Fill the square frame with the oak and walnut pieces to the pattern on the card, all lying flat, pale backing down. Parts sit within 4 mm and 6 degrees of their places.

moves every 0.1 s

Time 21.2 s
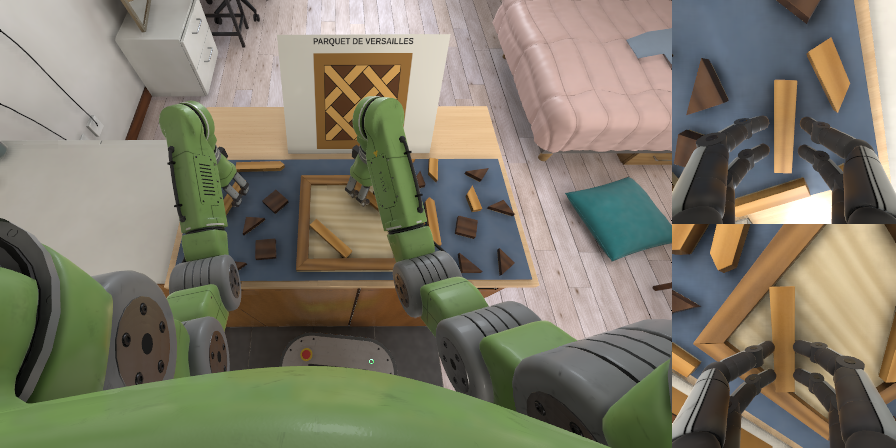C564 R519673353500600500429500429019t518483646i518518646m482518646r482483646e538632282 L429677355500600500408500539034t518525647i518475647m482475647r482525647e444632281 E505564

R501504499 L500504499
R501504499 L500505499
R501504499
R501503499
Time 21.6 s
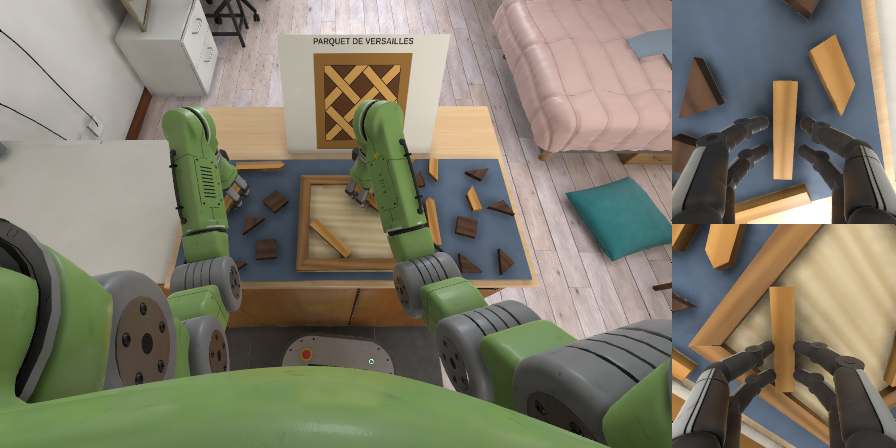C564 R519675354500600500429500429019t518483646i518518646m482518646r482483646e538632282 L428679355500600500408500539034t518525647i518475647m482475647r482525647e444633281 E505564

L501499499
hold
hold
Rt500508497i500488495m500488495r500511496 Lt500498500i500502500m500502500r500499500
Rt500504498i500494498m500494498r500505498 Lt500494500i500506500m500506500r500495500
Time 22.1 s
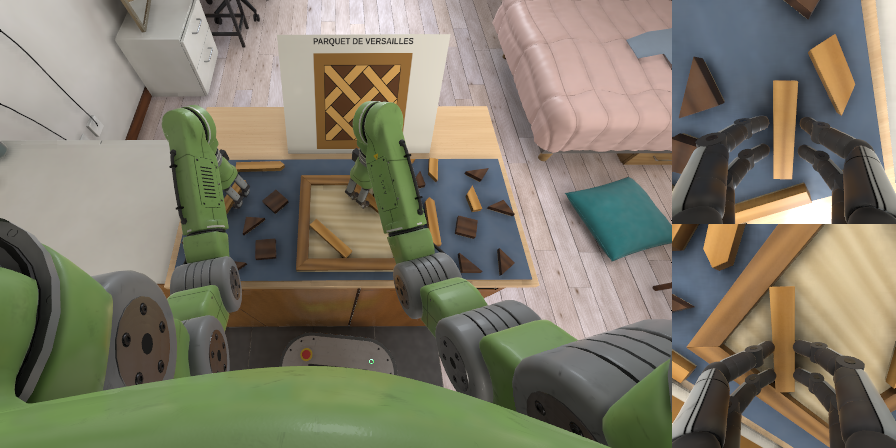C564 R519675354500600500429500429019t518483646i518518646m482518646r482483646e538633282 L428679355500600500408500539033t518525647i518475647m482475647r482525647e444633281 E505564

R501498499t500499500i500501500m500501500r500499500
R501497499 Lt500494500i500506500m500506500r500495500
R501492499t500499500i500502500m500502500r500499500 Lt500494500i500506500m500506500r500495500
R501487499t500498500i500502500m500502500r500498500 Lt500499500i500506500m500503500r500495500
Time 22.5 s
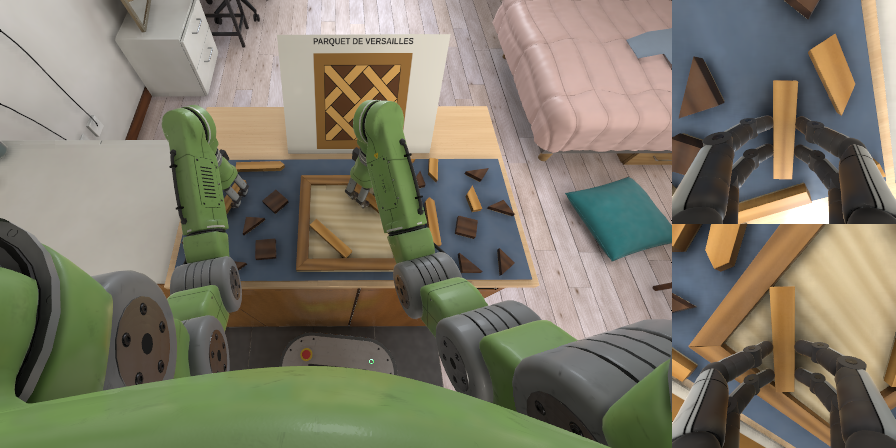C564 R519674354500600500429500429023t518481647i518520647m482520647r482481646e538632282 L428679355500600500408500539021t518519647i518481647m482481647r482520647e444633281 E505564

R506484498500502500500t500496500i500504500m500504500r500496500 Li500501499m500501499r500498500
R512484496500504500500t500495500i500505500m500505500r500495500 L500498499t500494498i500507497m500507497r500495498
R520490493500506500500t500496500 L500491499t500490496i500511495m500512495r500490496
R526496491500507500500 L502483498t500488495i500515494m500515494r500486494
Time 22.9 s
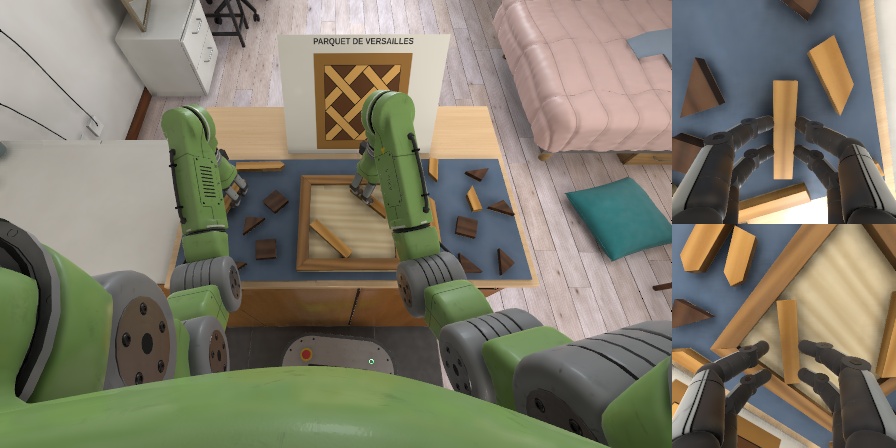C564 R523668352500600500426500433033t518476647i518524647m482524647r482476647e540631281 L428678355500600500408500539020t518518647i518482647m482482646r482518647e444632281 E505564

R531499490500508500500 L511478497500501500500t500489496m500515495
R532499490500509500500r500499500 L522477495500503500500r500487495
R534500490500510500500 L535483492500505500500
R534500490499510500500 L546491490500506500500i500515495
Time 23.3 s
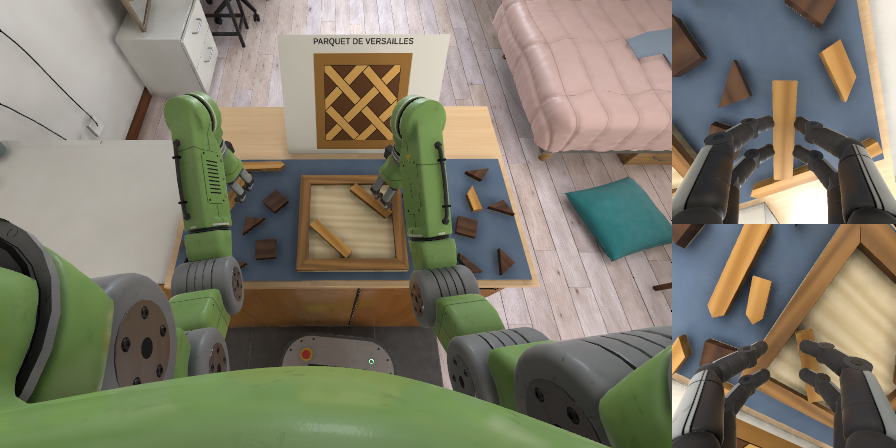C564 R537668348499600501418500443034t518475647i518525647m482525647r482475647e545633276 L437669353500600501409500542019t518517647i518482647m482482646r482518646e447630279 E505564

R534500490499510499500 L554497488499507500500e516497489
R533500490500510499500 L558499487499508500500
R533499490500510500500 L560500487500509499500
R532500489500510500500 L560500487500509499500
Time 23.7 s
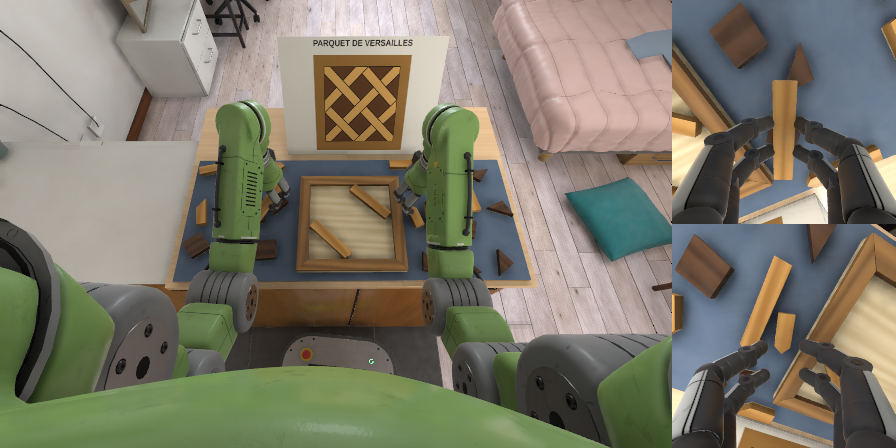C564 R551669345499600500410500456034t518475647i518525647m482525647r482475647e549634273 L460670348499600500415499552019t518517647i518482647m482482646r482518646e453631275 E505564

R530500490500509499500 L560499487500508499500
R526500492500508499500 L559499486500508499500
R520499494500506500500 L559499487500508499500
R513499495500504500500 L558499487500508499500
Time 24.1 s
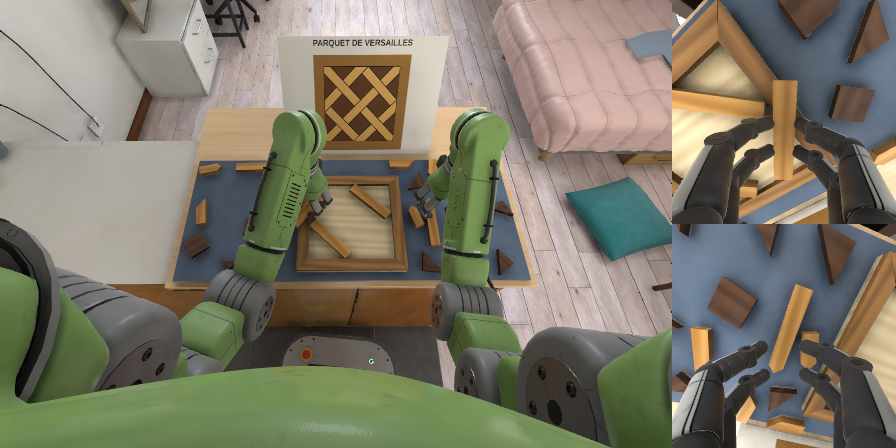C564 R562669341499600500406500467034t518475647i518525647m482525647r482475647e552635270 L485670343499600500422499562019t518517647i518482647m482482646r482518646e459631274 E505564

R507499497 L554499488500507499500
L548500489499507499500
L537503492500505499500
L524506494500503499500
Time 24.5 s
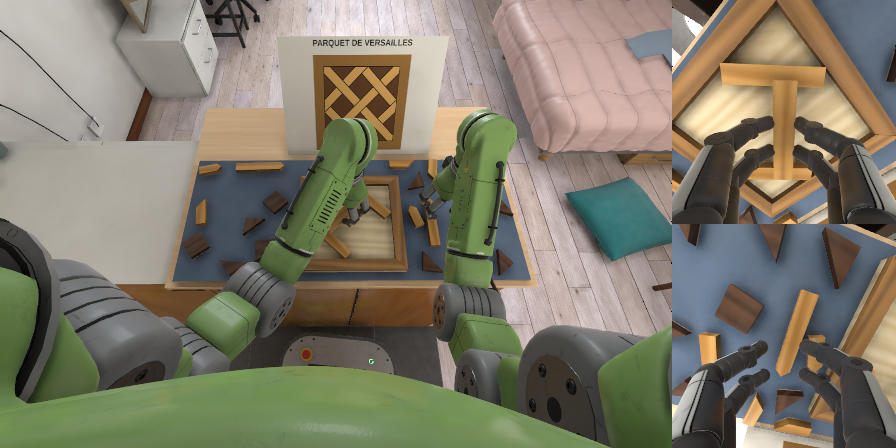C564 R563669341500600500405500469034t518475647i518525647m482525647r482475647e553635270 L506670338499600500428499569019t518517647i518482647m482482646r482518646e467631276 E505564

L511505497500502499500
L503501499
hold
L499499499
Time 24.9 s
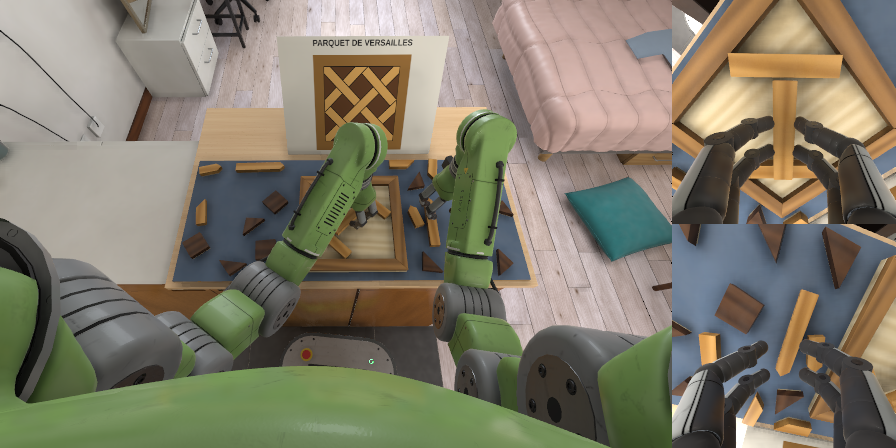C564 R563669341500600500405500469034t518475647i518525647m482525647r482475647e553635270 L509672338500600500429500571019t518517647i518482647m482482646r482518646e468631276 E505564

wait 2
R499499499
L498499499
hold
R499499499
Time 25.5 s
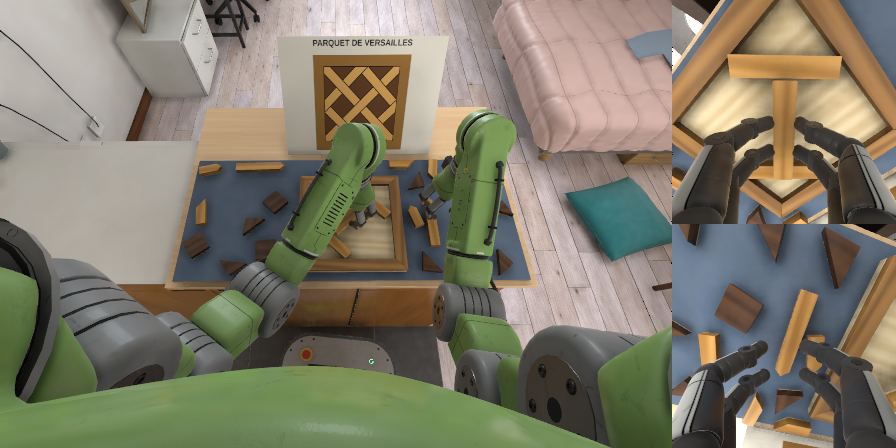C564 R563669341500600500405500469034t518475647i518525647m482525647r482475647e553634269 L508672337500600500429500571019t518517647i518482647m482482646r482518646e467632276 E505564

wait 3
L499500499
L498500499
L498502499
L499503499
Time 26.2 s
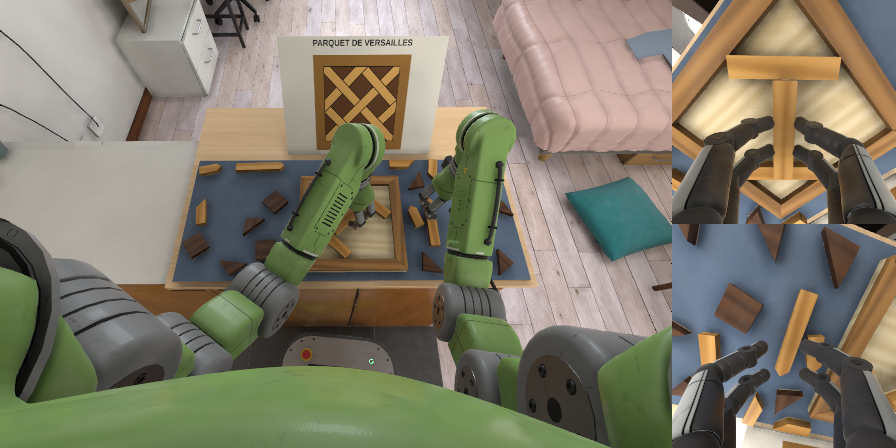C564 R563669341500600500405500469034t518475647i518525647m482525647r482475647e553634270 L508672337500600500429500571019t518517647i518482647m482482646r482518646e467632276 E505564

L500504499
L500504499500501500500
L500504499
L500504499
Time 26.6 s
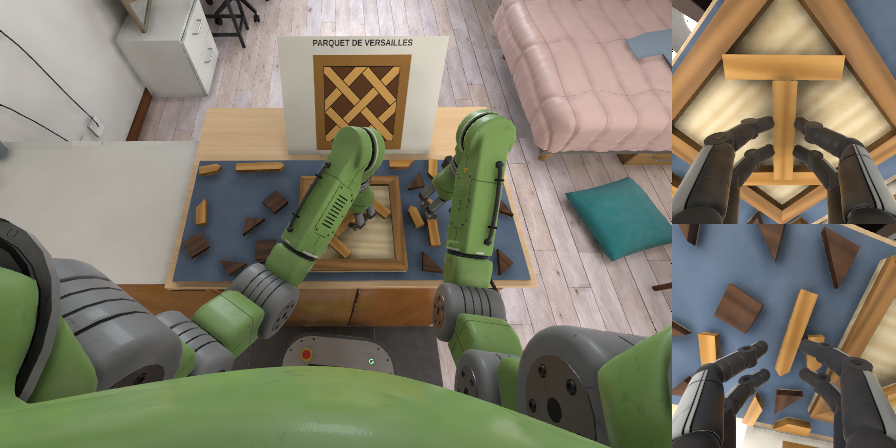C564 R563669341500600500405500469034t518475647i518525647m482525647r482475647e553634270 L508674337500600500430500571019t518517647i518482647m482482646r482518646e467633276 E505564

L500505499
L499504499
L499504499
L499503499
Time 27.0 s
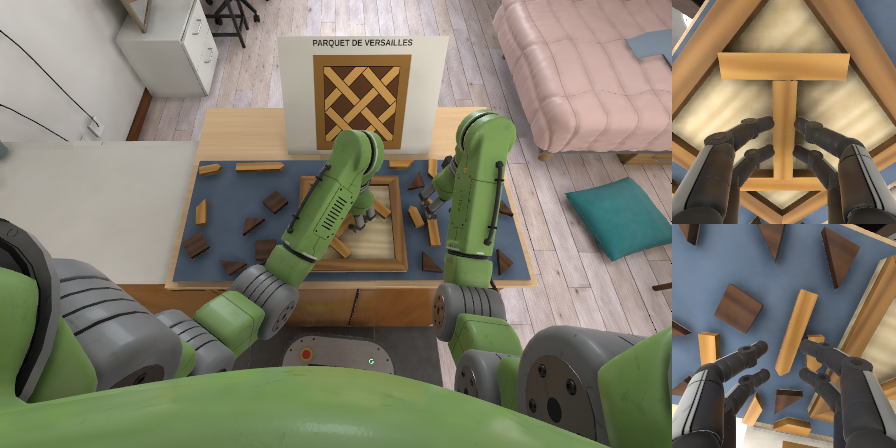C564 R563669341500600500405500469034t518475647i518525647m482525647r482475647e553634270 L508676337500600500430500571019t518517647i518482647m482482646r482518646e467633275 E505564

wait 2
Lt500493498i500511496m500510497r500491497
Lt500498499i500503499m500503499r500497499
L499498499t500501500i500499500m500499500r500501500
R497500499 L499497499t500501500i500499500m500499500r500501500
R487505498e496501498 L500491499t500502500i500498500m500498500r500502500
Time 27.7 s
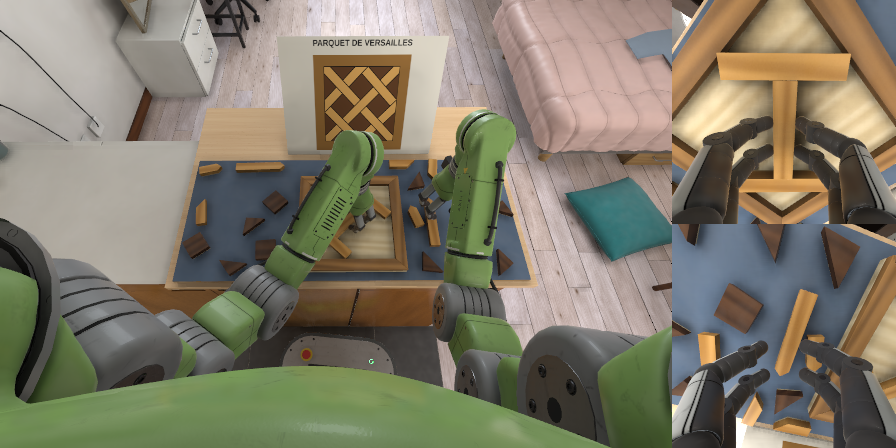C564 R563669341500600500405500469034t518475647i518525647m482525647r482475647e553635269 L508676337500600500430500571022t518519647i518480647m482481647r482519646e467633275 E505564

R477510496e493501494 L498486499500499500500t500502500i500498500m500498500r500502500e501497502
R473512495e492502492 L490483499500496500500t500506500i500494500m500494500r500506500e497495501
R475510496 L479484499500492500500i500495500m500495500r500504500
R484505498 L465489499500486500500r500503500
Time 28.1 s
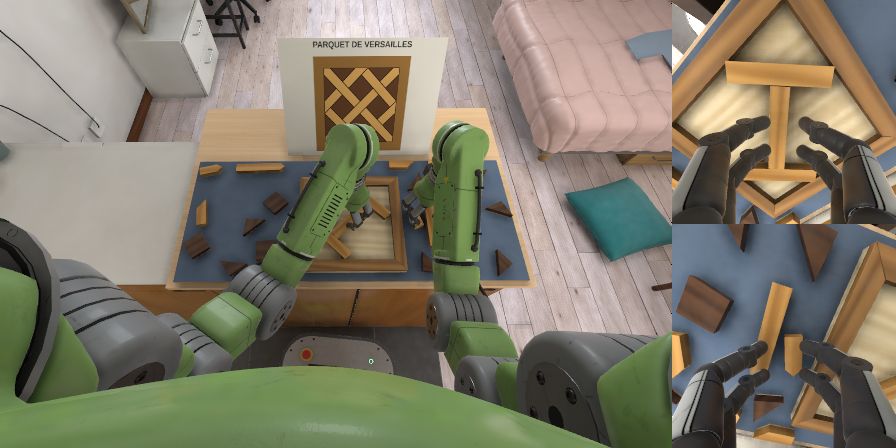C564 R553675340500600500405500469034t518475647i518525647m482525647r482475647e549637266 L504671337500600500426500567032t518524647i518476647m482476647r482524646e465633275 E505564

R494501498500500500500 L454496499500481500500
L446499500500478500500r500501500
L442500500500477500500
L441501500499476501500
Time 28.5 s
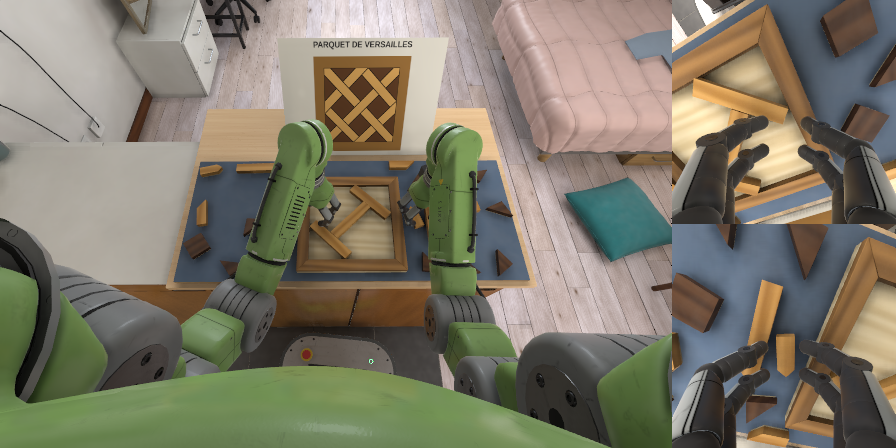C564 R552675339500600500405500469034t518475647i518525647m482525647r482475647e549637266 L483670338501600500409501542035t518526647i518475647m482475647r482525647e457634269 E505564

L442500501499476501500
L446500503500477501500
L451500505500480501500
L463500501500485501500
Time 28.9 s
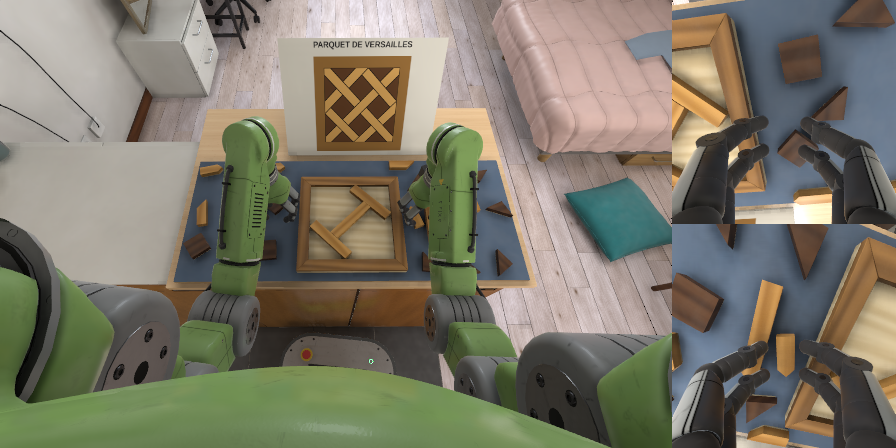C564 R552675339500600500405500469034t518475647i518525647m482525647r482475647e549637266 L460670339501600500401501510035t518526647i518475647m482475647r482525647e452635267 E505564

L475500495500490501500
L487500493500494501500
hold
hold
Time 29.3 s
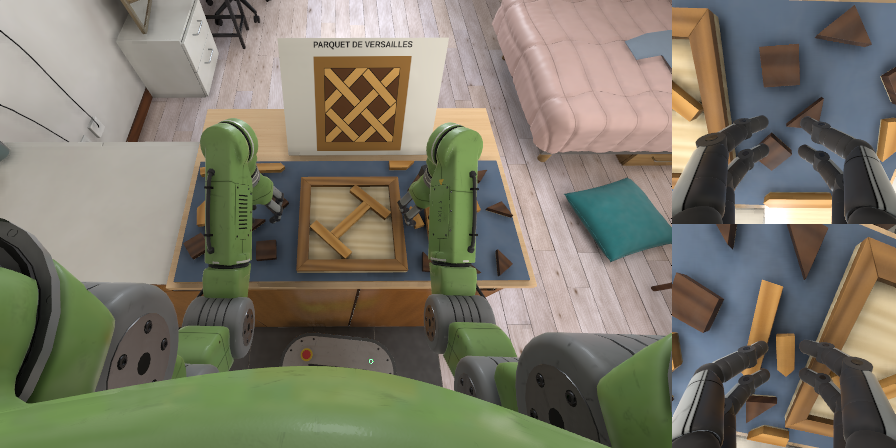C564 R552675339500600500405500469034t518475647i518525647m482525647r482475647e550637266 L453670338501600500400501500035t518526647i518475647m482475647r482525647e451635265 E505564

L500499500
R502500498500502500500 L498499501
R510500487500510500500 L490501504500499500500
R519499475500518500500 L479502506500498500500e496498507
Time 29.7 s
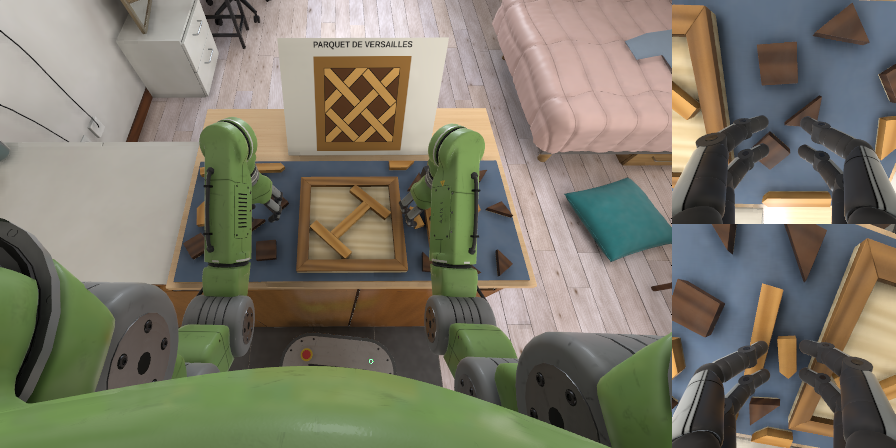C564 R554675337500600500403500474034t518475647i518525647m482525647r482475647e550637264 L452670339500600500400500500035t518526647i518475647m482475647r482525647e451635266 E505564

R523499469500521500500e502503485 L466502502500496500500e494493502
R521500472500519500500 L454500498501495501500e492490498
R513501482500512500500e501505489 L446500499501494501500e489492503
L443500502500493500500
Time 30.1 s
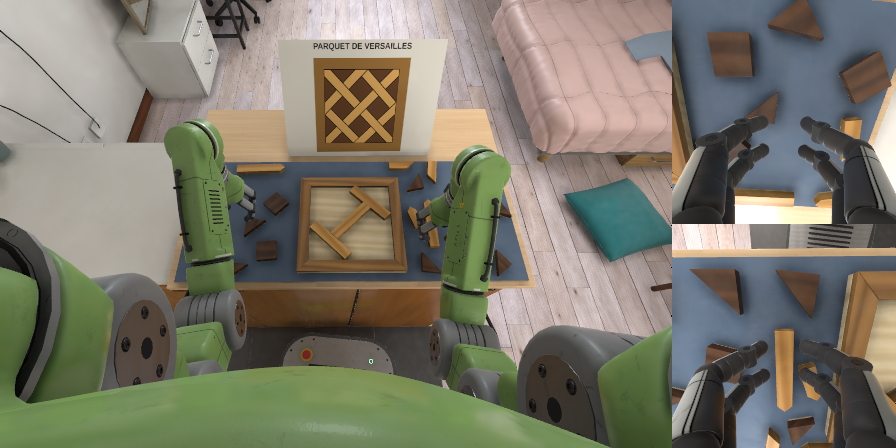C564 R562676327499600501400499500034t518475647i518525647m482525647r482475647e551641256 L434672340500600500400501493035t518526647i518475647m482475647r482525647e447632268 E505564

L445504504500493500500
L451507504500494501500
L463509502500496502500
L475508501501497501500
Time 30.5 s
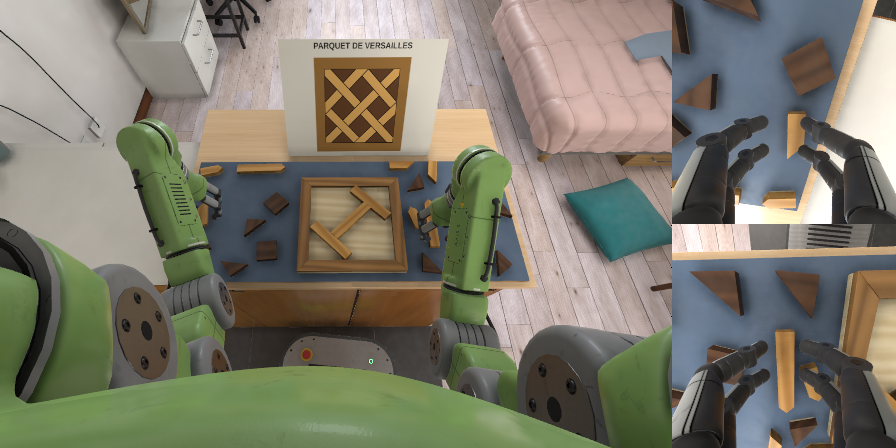C564 R562676327500600500400500500034t518475647i518525647m482525647r482475647e551641256 L414675341501600499401501484035t518526647i518475647m482475647r482525647e441632272 E505564

L488505499
R501499498
L501499499500500501500
L501499500
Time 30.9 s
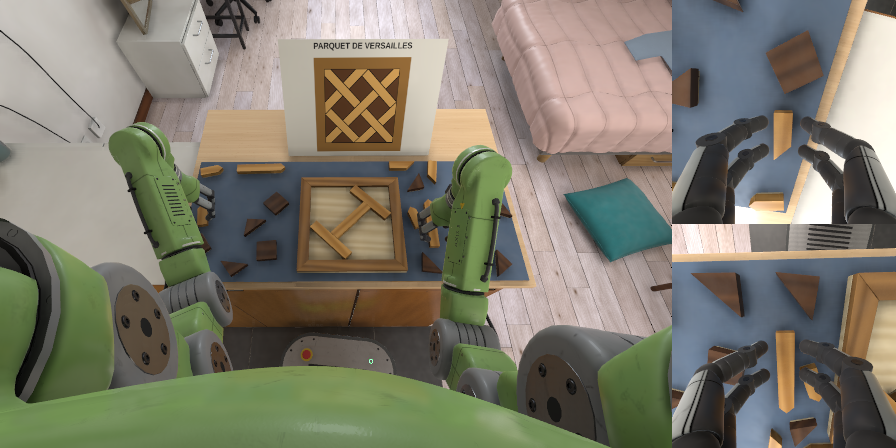C564 R562676327500600500400500500034t518475647i518525647m482525647r482475647e551641256 L410676341501600500402501483035t518526647i518475647m482475647r482525647e440633273 E505564

hold
hold
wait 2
R501500499 L501499499
hold
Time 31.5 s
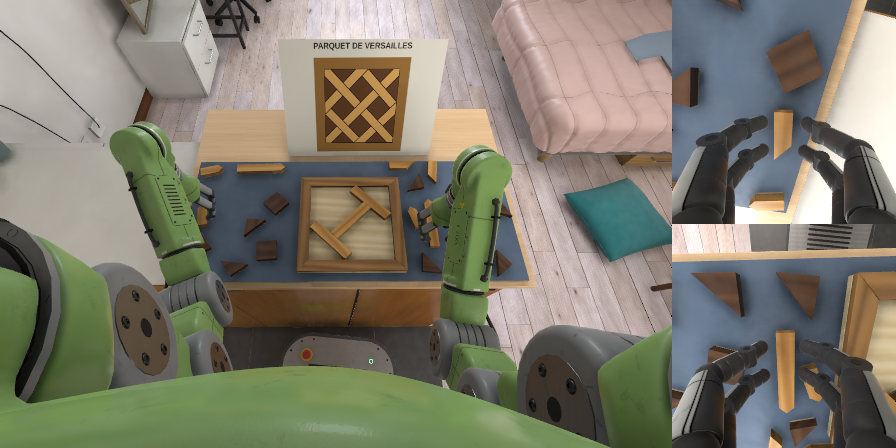C564 R562676327500600500400500500034t518475647i518525647m482525647r482475647e551641256 L410676342500600500401500483035t518526647i518475647m482475647r482525647e440633273 E505564

L501499499
hold
hold
R500502499
R500506499
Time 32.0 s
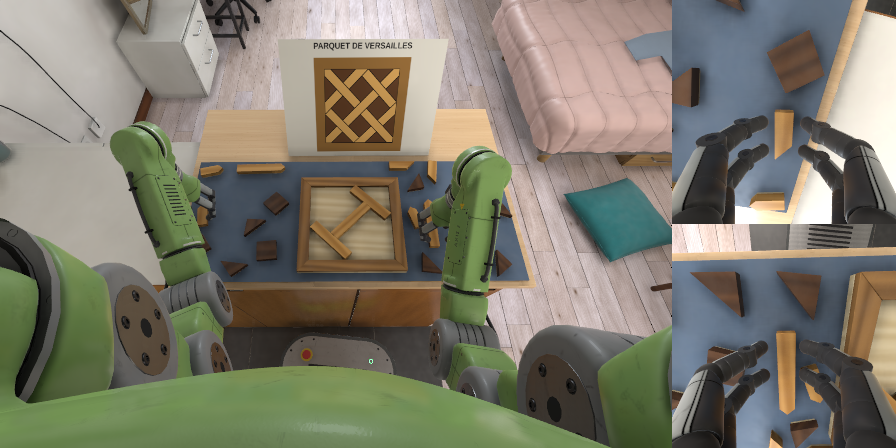C564 R562677327500600500400500500034t518475647i518525647m482525647r482475647e551641256 L411676342500600500401500483035t518526647i518475647m482475647r482525647e440633273 E505564

R500509499
R500510499
R501508499
R501505499
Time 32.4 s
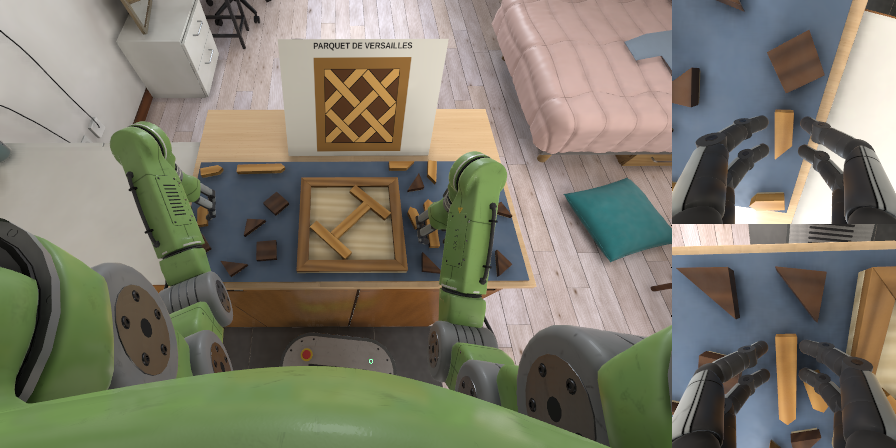C564 R562681327500600500400500500034t518475647i518525647m482525647r482475647e551642255 L411676341500600500401500483035t518526647i518475647m482475647r482525647e440633273 E505564

R500503499
R500501499
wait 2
Rt500503500i500497500m500497500r500503500
Rt500505500i500495500m500495500r500505500
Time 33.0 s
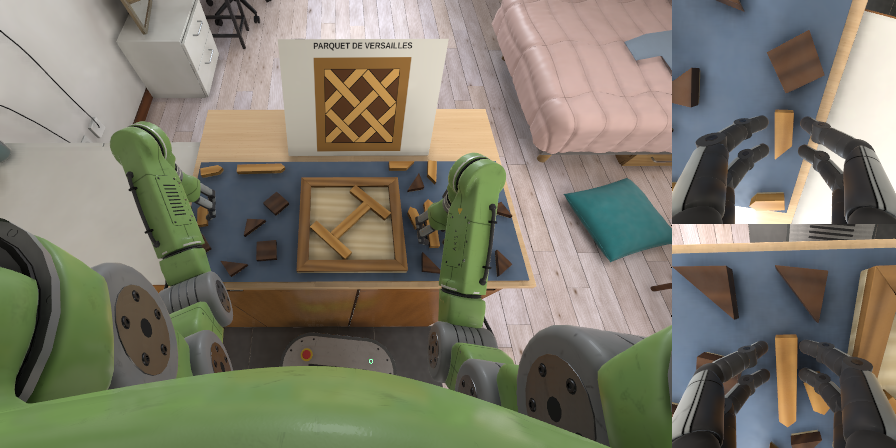C564 R562681327500600500400500500033t518476647i518525647m482525647r482475647e551643255 L411676342500600500401500483035t518526647i518475647m482475647r482525647e440633273 E505564

Rt500505500i500495500m500495500
Rt500505500i500495500m500495500r500505500
Rt500505500i500495500m500495500r500505500
Rt500505500i500495500m500495500r500505500
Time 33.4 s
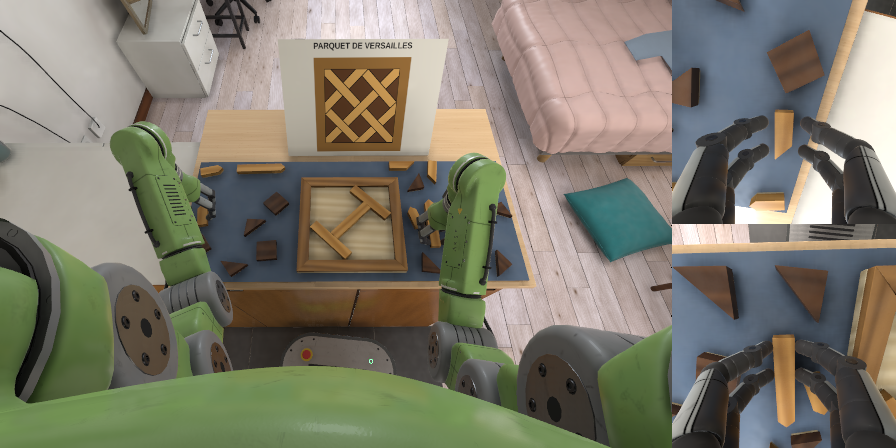C564 R562681327500600500400500500022t518481647i518520647m482520647r482481647e551643255 L411676342500600500401500483035t518526647i518475647m482475647r482525647e440633273 E505564

Rt500500499i500499500m500500499r500502500
Rt500504498i500494498m500494498r500505498
Rt500508497i500489496m500489496r500510496
Rt500511497i500485495m500485495r500513495
R500498499i500486495
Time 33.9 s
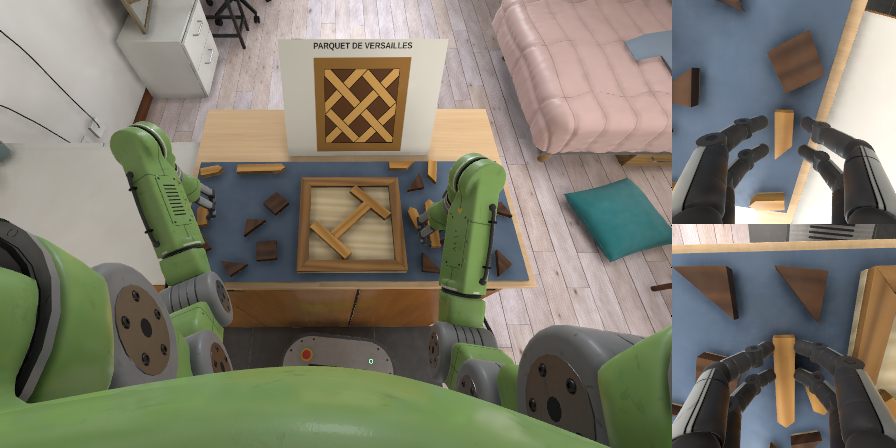C564 R562681327500600500400500500019t518483647i518518647m482518646r482483646e551643255 L411676342500600500401500483035t518526647i518475647m482475647r482525647e440633273 E505564

R500491499
R498483500
R490478505500496500500t500509496
R479478510500492500500
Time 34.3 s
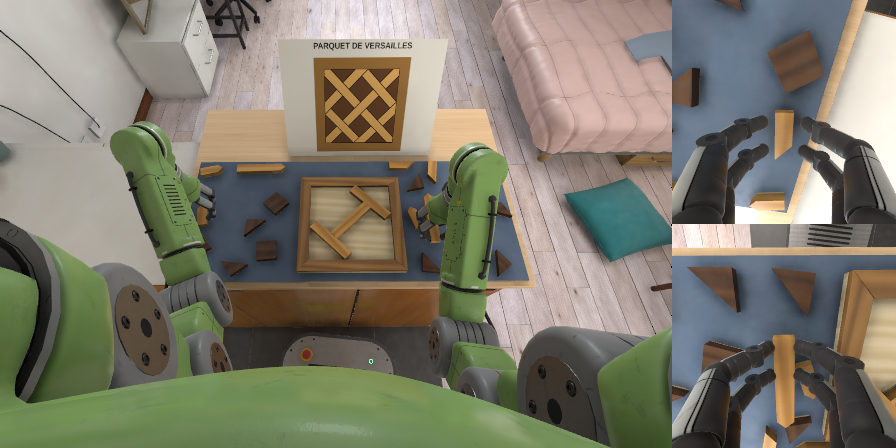C564 R559674329500600500400500496019t518483647i518518647m482518646r482483646e551640257 L410676342500600500401500483035t518526647i518475647m482475647r482525647e440633273 E505564

R463485511500486500500
R449492510500481500500
R440496512500478500500
R437498515500477501500
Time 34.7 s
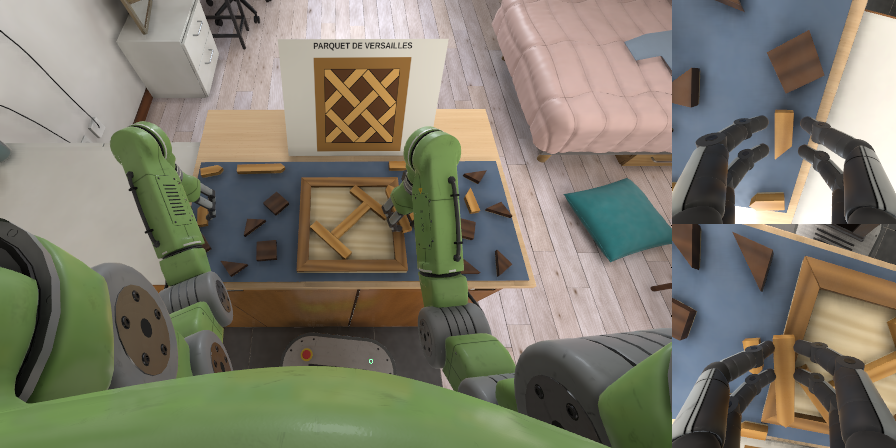C564 R537671334501600499405501469019t518483646i518518647m482518646r482483646e547636262 L411676342500600500401500483035t518526647i518475647m482475647r482525647e440633273 E505564

R435499517500476501500
R436500517501476501500
R440499516501477501500
R447499514501480501500
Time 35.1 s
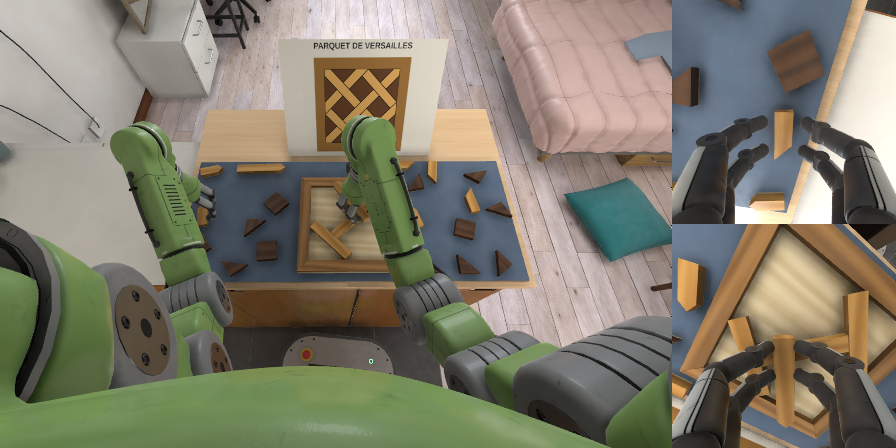C564 R511672342501600499421501439019t518483646i518518647m482518646r482483646e538634272 L411676341500600500401500483035t518526647i518475647m482475647r482525647e441633273 E505564

R460502510501485501500
R473505506501490502500
R487504503501494502500
hold
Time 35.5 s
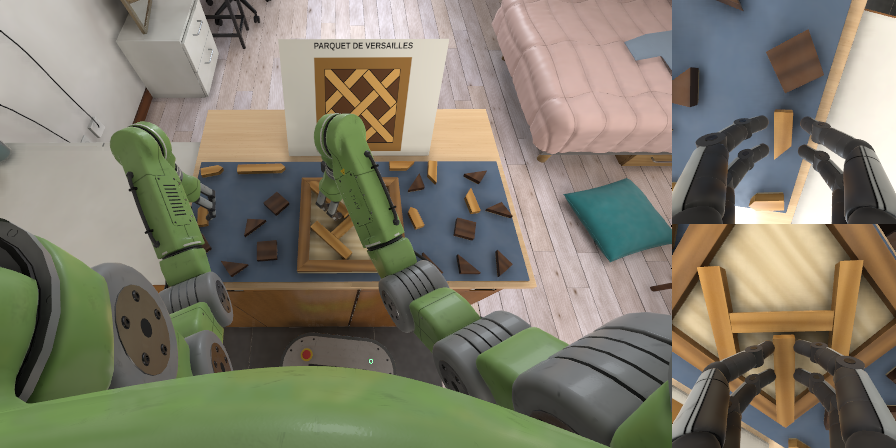C564 R501673344500600500430500429019t518483646i518518647m482518646r482483646e532632277 L411676341500600500401500483035t518526647i518475647m482475647r482525647e441633273 E505564

Re501486498
Re501486498
hold
Re500485498
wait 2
R501500499
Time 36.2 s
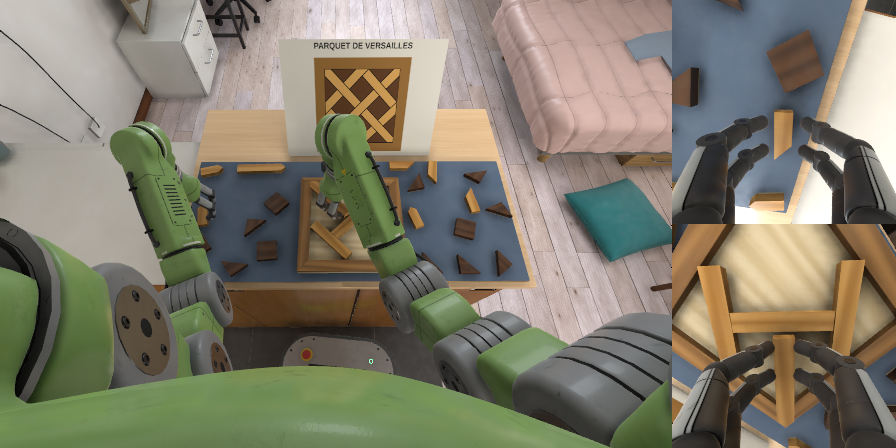C564 R501673344500600500430500429019t518483646i518518647m482518646r482483646e532632277 L411676341500600500401500483035t518526647i518475647m482475647r482525647e441633273 E505564

R501502499
R501503500
R501504500
R501504499
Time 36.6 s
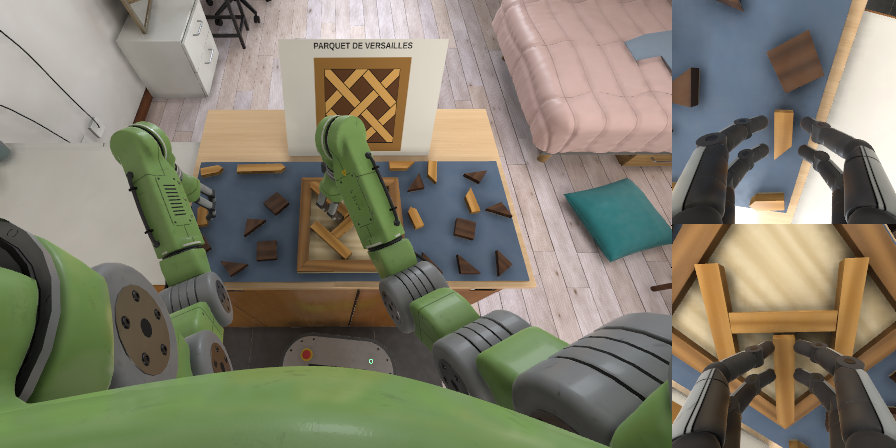C564 R501675345500600500430500429019t518483646i518518647m482518646r482483646e532633277 L411676341500600500401500483035t518526647i518475647m482475647r482525647e441633273 E505564

R501504498
R501504498
R501504499
R501504499
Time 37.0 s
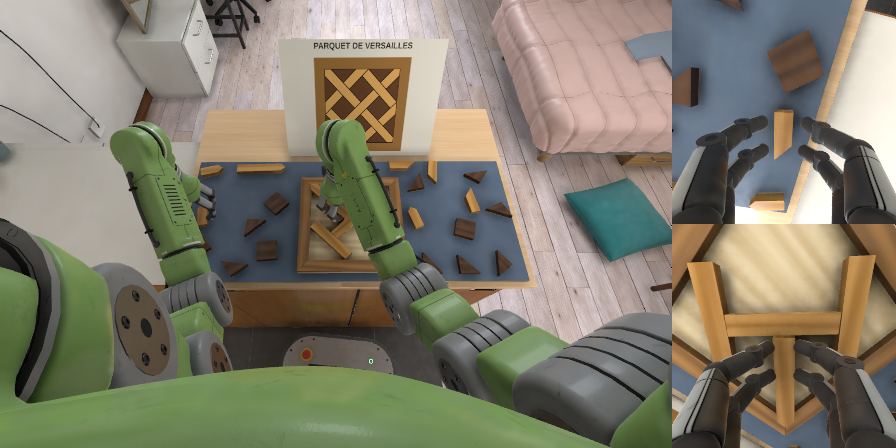C564 R501677345500600500430500429019t518483646i518518647m482518646r482483646e532633276 L411676341500600500401500483035t518526647i518475647m482475647r482525647e441633273 E505564

R501504499
R501503499
hold
hold
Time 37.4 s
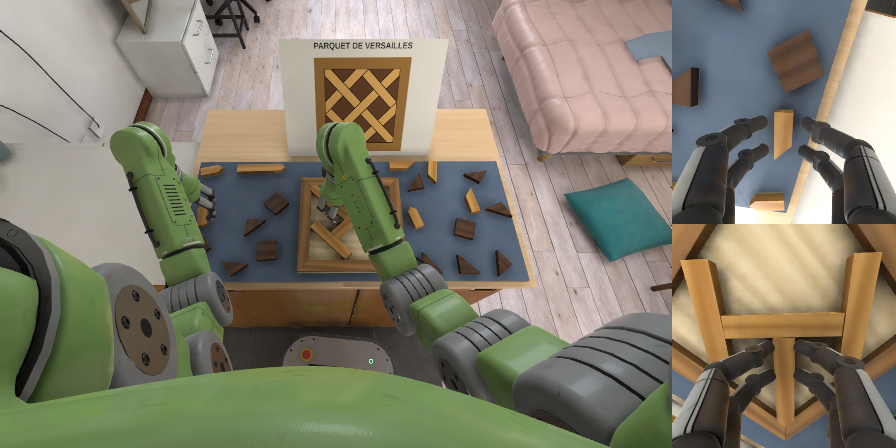C564 R501679345500600500430500429019t518483646i518518647m482518646r482483646e533634276 L411676341500600500401500483035t518526647i518475647m482475647r482525647e441633273 E505564

Rt500508497m500488496
Rt500504499i500493498m500494498r500506498
Rt500499500i500500501m500500501r500500501
R501498499i500501500m500501500r500499500
R501496499t500499500i500502500m500502500r500498500
R501492499t500498499i500502499m500502499r500498499
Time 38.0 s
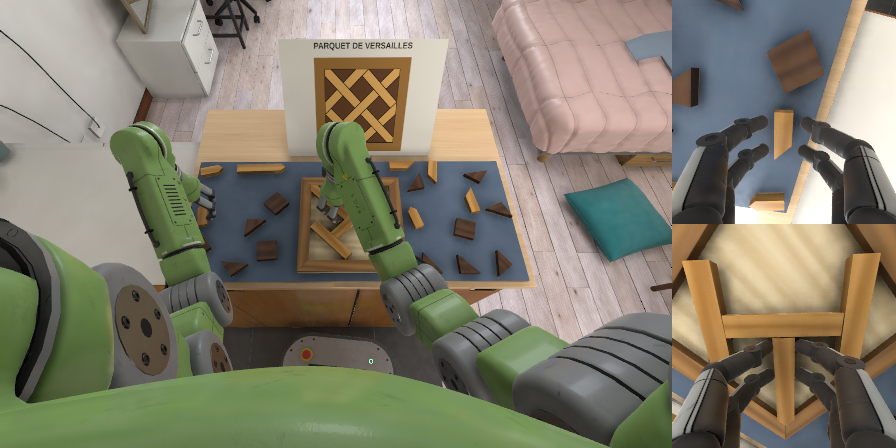C564 R501678345500600500430500429023t518481647i518520647m482520647r482481647e532634276 L411676341500600500401500483035t518526647i518475647m482475647r482525647e441633273 E505564

R502487500t500497500i500503500m500503500r500497500
R510485504500504500500t500495500i500505500m500504500r500495500
R521486510500509500500i500504500m500504500
R535492517500514500500t500497500
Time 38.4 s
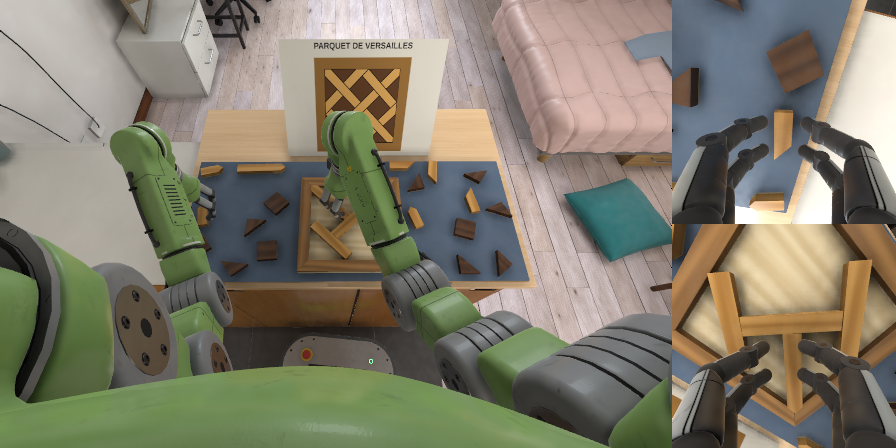C564 R505672347500600500425500433032t518476647i518524647m482524647r482477647e534632278 L411676341500600500401500483035t518526647i518475647m482475647r482525647e441633273 E505564

R545497523500518500500
R554500527499521499500r500499500
R557499529500523499500
R559499529500524500500
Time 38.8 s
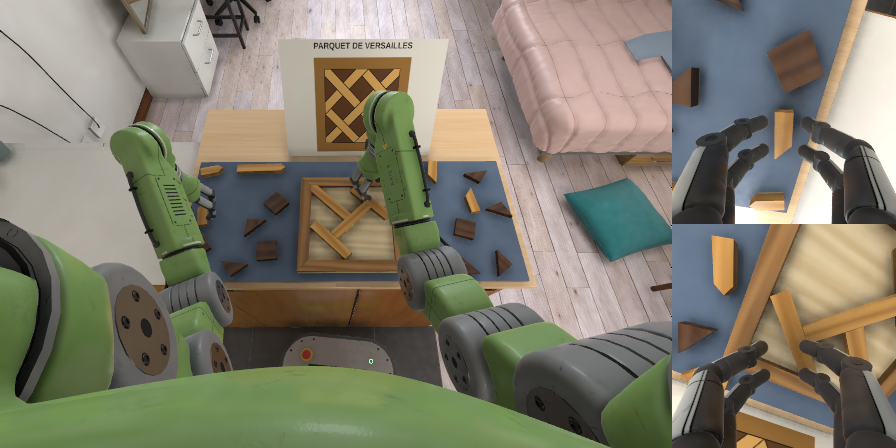C564 R526672358500600499409500458034t518475646i518525647m482525647r482475647e540630285 L411676341500600500401500483035t518526647i518475647m482475647r482525647e441633273 E505564

R559499530501524500500
R559499530501524499500
R558499529501524499500
R553502527501522500500
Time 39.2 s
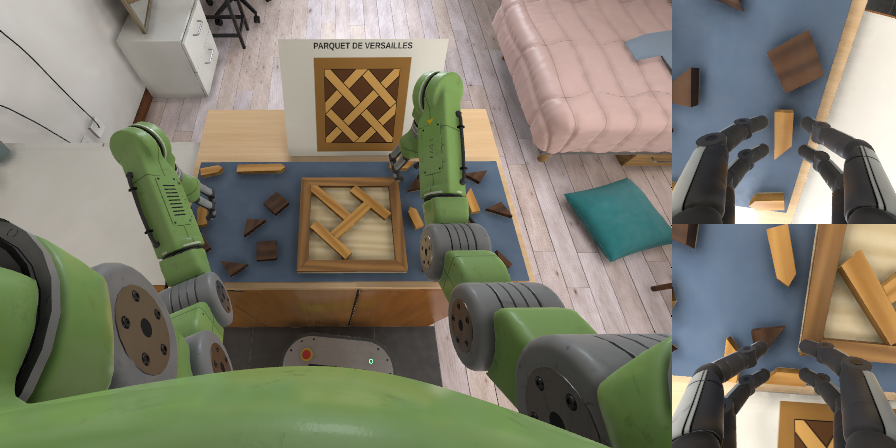C564 R551672371500600499400500493034t518475646i518525647m482525647r482475647e550624295 L411676341500600500401500483035t518526647i518475647m482475647r482525647e440633272 E505564

R547506524501519500500
R536509518501515499500
R525508512501510499500
R512505505501505499500
